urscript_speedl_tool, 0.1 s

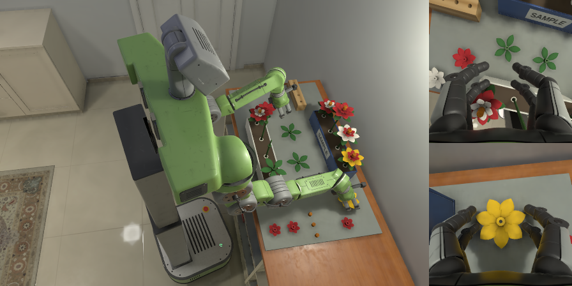R 658 1275 514, 57 82 4, 7 0 -100, 83, tips 18 -50 147, 18 49 147, -18 49 147, -18 -49 147. L 345 1099 891, 32 94 13, 36 0 -93, 40, tips 18 28 147, 18 -28 147, -18 -28 147, -18 28 147. Base. Camera 1314, 2 85 53, 100 -2 0

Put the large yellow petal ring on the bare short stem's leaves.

speedl(in_tool([0.000, 0.000, 0.000, 0.00, 0.00, 0.00]), a=5) # right
rq_move(96) # right
set_thumb([0.000, 0.040, 0.000]) # right
set_index([0.000, -0.034, 0.000]) # right
set_middle([0.000, -0.034, 0.000]) # right
set_ring([0.000, 0.032, 0.001]) # right
speedl(in_tool([0.000, 0.000, 0.000, 0.00, 0.00, 0.00]), a=5) # left
rq_move(176) # left
set_thumb([0.000, 0.000, 0.000]) # left
set_index([0.000, 0.000, 0.000]) # left
set_middle([0.000, 0.000, 0.000]) # left
set_ring([0.000, 0.000, 0.000]) # left
set_base([0.000, 0.000, 0.00])
